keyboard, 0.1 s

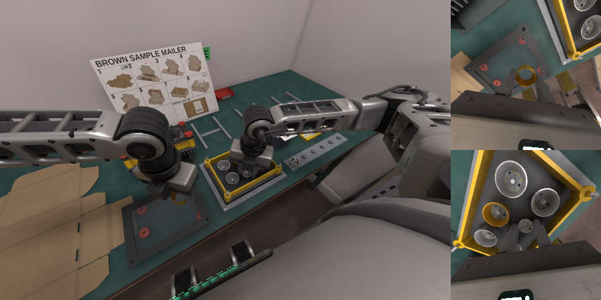R 71 425 263, 0 100 0, 96 0 -28, 33. L -115 359 157, 0 100 0, 96 0 -27, 40. Base. Head -23 50. Camera 462, 0 77 64, 100 0 0

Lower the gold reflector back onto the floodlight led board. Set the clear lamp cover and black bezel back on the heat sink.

R> z9 L> x1
